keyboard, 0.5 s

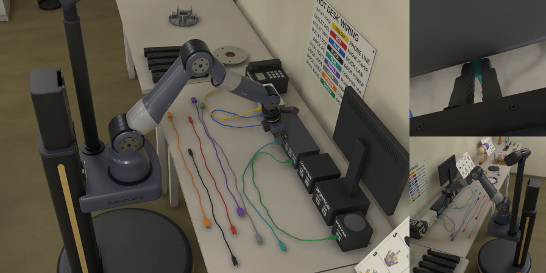R 312 1241 1441, 27 96 8, 26 0 -97, 12. Base. Camera 1280, 1 65 76, 100 -2 0

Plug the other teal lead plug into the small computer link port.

> a5 r7 s3 e1 j1 z15
